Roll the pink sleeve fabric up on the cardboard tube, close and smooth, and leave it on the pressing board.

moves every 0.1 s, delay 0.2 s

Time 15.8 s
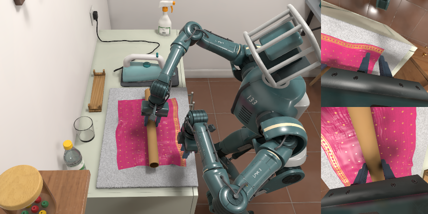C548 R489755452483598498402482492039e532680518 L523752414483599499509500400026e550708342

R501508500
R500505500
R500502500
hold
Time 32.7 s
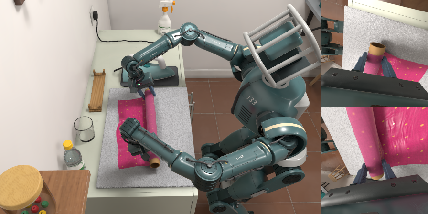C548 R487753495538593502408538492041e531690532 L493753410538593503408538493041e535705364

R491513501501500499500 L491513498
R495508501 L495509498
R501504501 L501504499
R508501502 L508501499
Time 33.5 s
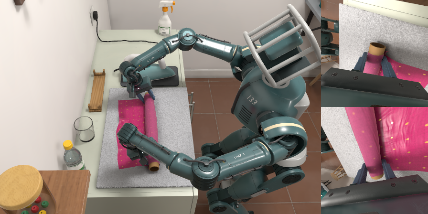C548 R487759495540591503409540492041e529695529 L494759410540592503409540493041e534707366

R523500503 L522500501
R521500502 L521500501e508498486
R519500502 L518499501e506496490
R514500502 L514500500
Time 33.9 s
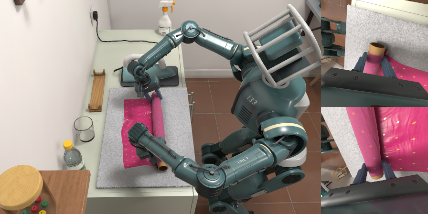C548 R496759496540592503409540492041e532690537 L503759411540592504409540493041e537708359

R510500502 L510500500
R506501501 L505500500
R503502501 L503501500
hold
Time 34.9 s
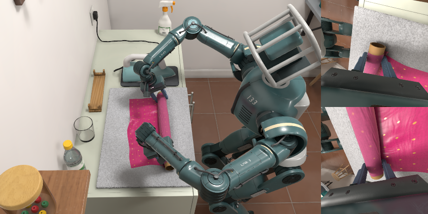C548 R502759496540591503409540492041e535688542 L509760411540592504409540493041e540707355

L500500499
R500501501
R500501502 L500500498
R500501503 L500500497
hold
R500501503 L500500497
hold
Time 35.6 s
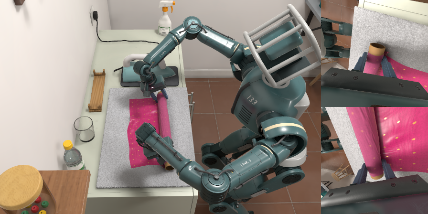C548 R502759496540591502409540492041e535688542 L509759411540592504409540493041e540707355

hold
R500500503
hold
R500501503
R500501503501500500510 L500500498499500499510
R501500502 L501500499499500499504
R502500499500500500504 L501500501499500500506
R502501498 L502500502
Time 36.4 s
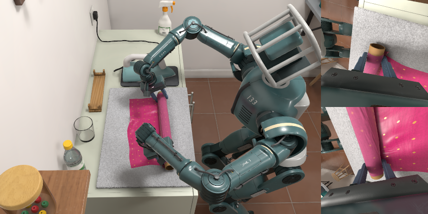C548 R502759497540591503409541493044e535688542 L509759411540591504409541493042e540707354

R502501497 L503499503
R502500498 L504499502
R503500498 L505500502
L505500502
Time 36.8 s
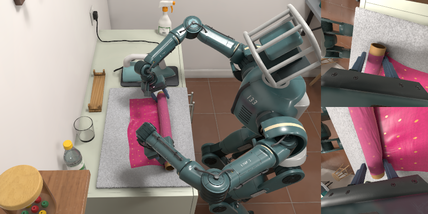C548 R502759497540591503409540493048e535688543 L510759411540591503409540493048e540707354

R501501499500500500493 L503500501500500500494
hold
R499501500 L499501500
R499500500500499500496 L499501500500500500496
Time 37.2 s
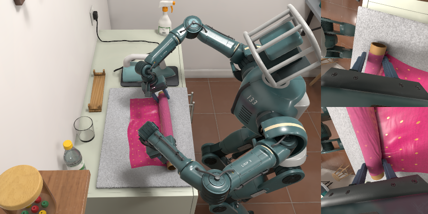C548 R503759496540591503409540493042e535688543 L512759412540592503409540493043e541707354

L499501500
R499501500
hold
R500500500 L500500499
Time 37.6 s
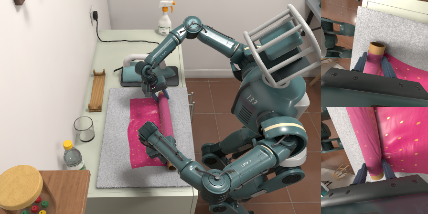C548 R503759496540591503409540492042e535688542 L511759412540591503409540493041e540707354

R502499501 L501499498
R503498503 L501498498
R503497503 L502498498
R503498503 L502498498
R503500502 L502500498
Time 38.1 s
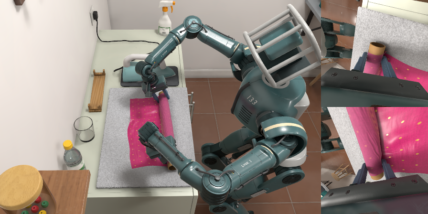C548 R504759496540592503409540492042e536688543 L512759412540592503409540493041e541707354

R503502502 L501501499
R502502502 L501502499
R502502502 L501502499
hold
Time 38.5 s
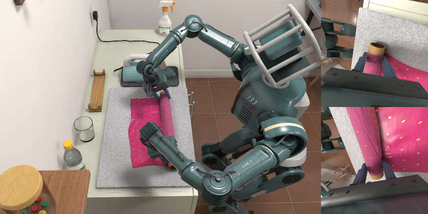C548 R505759497540592503409540492041e536687544 L512759411540592503409540493041e541707353

hold
R500501501501500499492
hold
R500500502 L500500499
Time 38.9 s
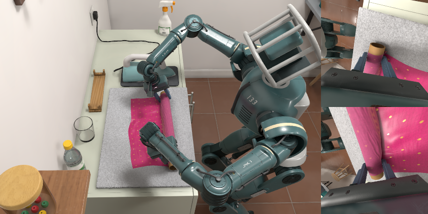C548 R505759497540592503409540492041e536687544 L513759411540592503409540493041e541707353

R501500502500500500500
R500499502 L500500498
R500499503 L500499497
R499499503 L499499496
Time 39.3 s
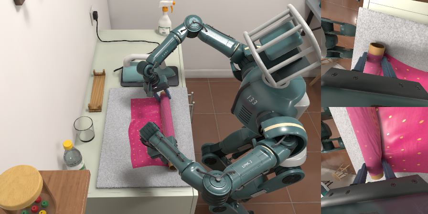C548 R505759497541591503409541492041e536687544 L513759411540592503409540493041e541707353

R499499504
R499499504 L499499496
R499500504 L499500496
hold
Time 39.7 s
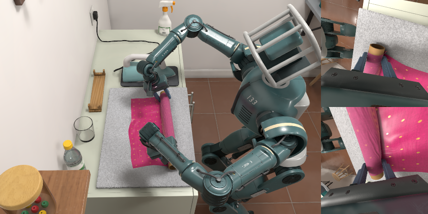C548 R505759497541591502409541492041e536687545 L512759411540592504409540493041e541707353

R498501503 L499501497
R498502503 L499502497
L499502497
hold
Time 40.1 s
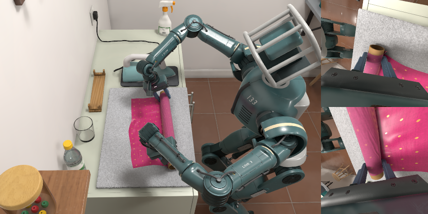C548 R505759497541591502409541492041e536688545 L512759411540592504409540493041e541707352

hold
R499501502501500500510 L499502499499500500510
R498501501501500500506 L498502500499500500506
R497501500 L497501500
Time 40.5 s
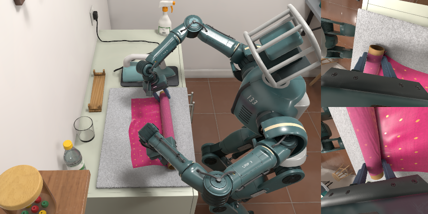C548 R505759497541591502409541492041e536688544 L512759411540591504409540493041e541707353

R496501499 L497499500
R495499499 L496497500
R495497500 L495496500
R494495500500500502500 L493495500500500502500
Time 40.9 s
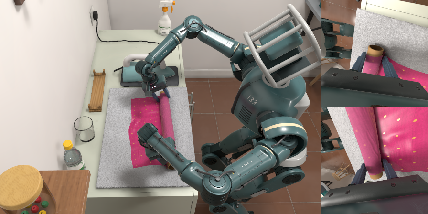C548 R503759497541591503409541493047e536688544 L511759410540591503409540493047e541707353

R492494499499500505500 L492494499500500505500
R490493499499500509500 L490493499499500509500
R488493499499500513500e508487505 L489493499499500512500e504489494
R486493499499500515500 L487494499499500515500
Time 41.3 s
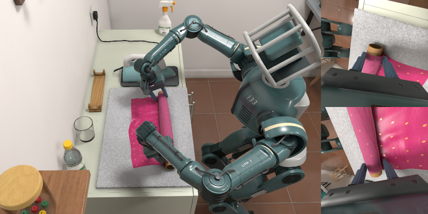C548 R500757497536593502407536492047e536687543 L507757410536593503407536493047e541706354

R485494499499500516500 L485495498498500516500
R484496499499500517500 L484496498498499517500
R484499499498500516500 L484497498499499516500
R485501499499500511500 L485500499499500511500
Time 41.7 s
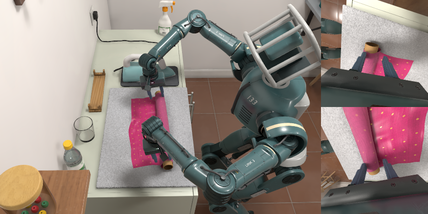C548 R495754497518598501402518492048e539682546 L502755410517599501402517492047e543702352

R486504499500500506500 L486502499499500505500
R488505499 L488502499
R492506500 L492501499
R495506500 L495497500
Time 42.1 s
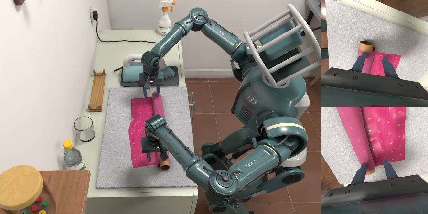C548 R488753496500600500400500492048e541680548 L495753409500600500400500492047e544701350

L500492501500500500492
L509491506
L518494512500500500484
L523498516e502494499
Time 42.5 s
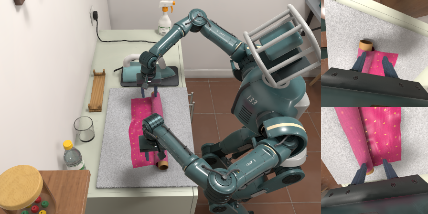C548 R486753496500600500400500492047e540681546 L494751409500600500400500491042e543701351

L525500517500500500493
L523503515
L518505513
L510508507
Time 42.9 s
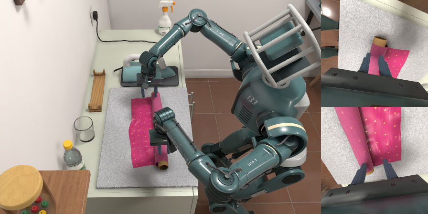C548 R486752496500600500400500492047e540681546 L505751416499600500400499492024e544699351

L503509503
R501500501 L500507500
R503495500500500500492
R511494495
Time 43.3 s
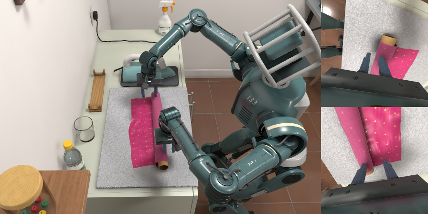C548 R486752496500600500400500492047e540681546 L508753418500600500400500492024e544700351

R520495490500500500488e506490502
R526497487e507489502
R528500486500500500493e506491502
R525502488e505494502
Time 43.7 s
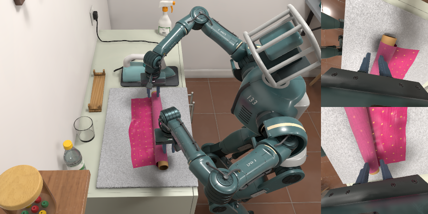C548 R492750493500600500400500492031e542679547 L508753418499600500400499491024e544700351

R519504491e503496501
R511508494
R504510498
R500507500
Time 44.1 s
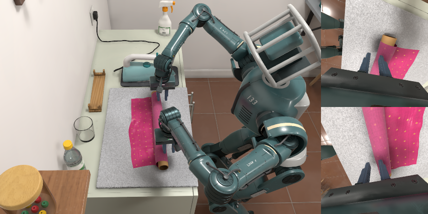C548 R502752489499600500400499492024e544676548 L508753419499600500400499492024e544700351

R500503500
hold
hold
R499497501500500499508 L499496500500500499508
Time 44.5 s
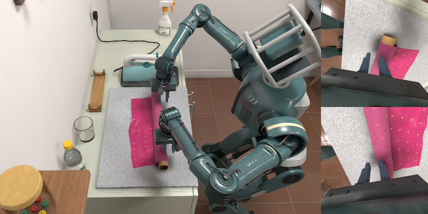C548 R503753488499600500400499492024e544676548 L508753419499600500400499492024e544700351

R499491500500500499520 L499491500500500499520
R498489496500500499500 L498490502
R497492491500500498522 L496492505500501498525
R493495483500500496500 L491494511500501496500
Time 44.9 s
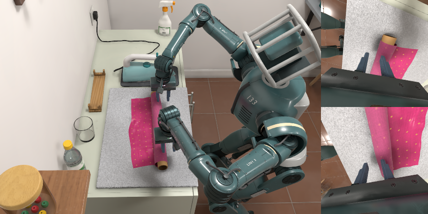C548 R502751488500600500400500492041e544676548 L508751419500600500400500491037e544700351

R490497474501500494520 L487496517501500494521
R489497470501500493500 L486497519501500492500
R489498471501500492515 L486498518501500492516
R492499480500500492500 L489499513501500492500
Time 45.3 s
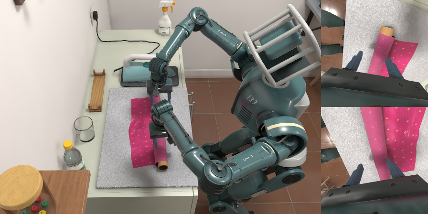C548 R499749480507600501401507492071e540676541 L504749424507600501401507492071e540699357

R495501488500500492503 L493501508501500492503
R498506495500500492500 L497506503501500493500
R499511498501500492500 L499511501501500493500e496505507
R500515499501500493500 L499515500500500493500
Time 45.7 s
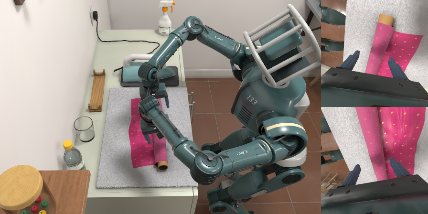C548 R496749472520598501402520492084e534680529 L500749429520598502402520492083e534700366

R500516500501500493500 L500516500500500493500
R500514501500500494500 L500514500501500494500
R500510500500500495497 L501510500501500495497
R502506500500500496500 L503506500500500496500
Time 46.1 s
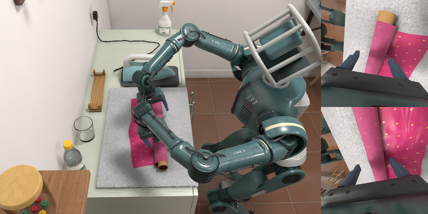C548 R496754471529596502405529492084e530686525 L500754429529596502405529492083e533703370

R504504501501500497495 L504504500500500497495
R505502501 L504502500500500498500
R505502500500500499494e501497500 L504502500500500499494
R505501500 L505502500500500499500
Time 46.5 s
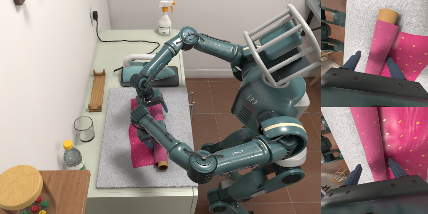C548 R497757472535594503407535493076e529690523 L501757429535594503407535493076e532706371

R505501500500500499494 L505501500500500499495
R505501501500500499500 L505501501500500499500
R505501501500500499495 L505501501500500499494
R505501500500500498500 L506501501500500498500
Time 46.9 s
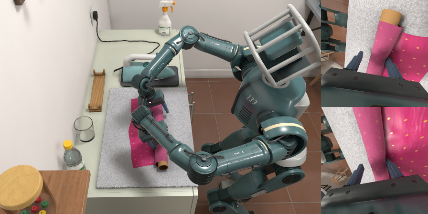C548 R500758472537593503407537493064e529689524 L503758429537593503407537493065e532707370

R506501500500500498494 L506501501501500498495
R507502500500500498500 L506502500
R506502501500500498495 L506502500500500499494
R505502501 L505502500500500498500
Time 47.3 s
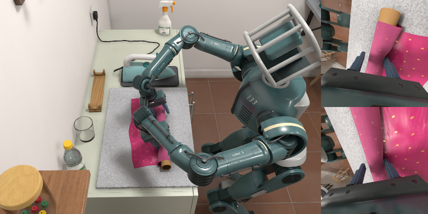C548 R502759472539592503408539493053e529689525 L505759430539592503408539493054e532707369

R503501500500500499494 L503502500500500498494
R501501500 L501501500
R499501500 L499501500
hold
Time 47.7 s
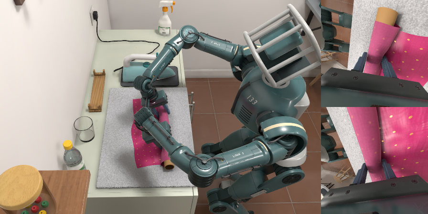C548 R504759472541591503409541493042e529689526 L507759430541591503409541493042e533708368

hold
hold
R499501500500500500496 L500501500500500500496
L499501500
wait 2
